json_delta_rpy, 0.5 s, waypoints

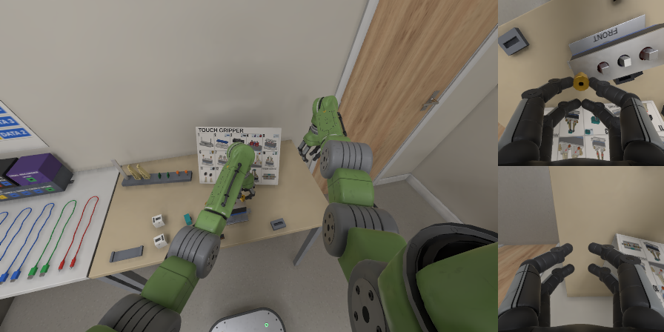R 663 -422 200, 1 -1 -100, -1 100 -1, 22, tips 18 -19 146, 18 19 147, -18 19 146, -18 -19 146. L 571 -90 135, 8 -2 -100, 34 94 0, 19, tips 19 17 147, 18 -18 146, -18 -7 143, -18 9 143. Base. Camera 113 -19 818, 66 -14 -74, -21 -98 0

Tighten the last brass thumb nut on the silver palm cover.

{"right": {"position": {"x": 0.2, "y": -0.1, "z": -0.1}, "rotation": {"roll": -0.1, "pitch": 0.0, "yaw": 0.0}, "index": {"index_x": 0.0, "index_y": 0.5, "index_z": -0.1}, "middle": {"middle_x": 0.0, "middle_y": 0.1, "middle_z": -0.1}, "ring": {"ring_x": 0.0, "ring_y": -0.1, "ring_z": 0.0}}, "left": {"position": {"x": -14.0, "y": -11.1, "z": 0.1}, "rotation": {"roll": -0.3, "pitch": -0.1, "yaw": -63.7}, "grip": 0.03, "thumb": {"thumb_x": 0.0, "thumb_y": -9.0, "thumb_z": -3.0}, "index": {"index_x": -1.0, "index_y": 9.9, "index_z": -2.9}, "middle": {"middle_x": 0.0, "middle_y": 1.1, "middle_z": 0.0}, "ring": {"ring_x": 0.0, "ring_y": -1.9, "ring_z": -0.1}}, "base": {"forward": -0.1, "left": 0.0, "turn_left": 0.0}}
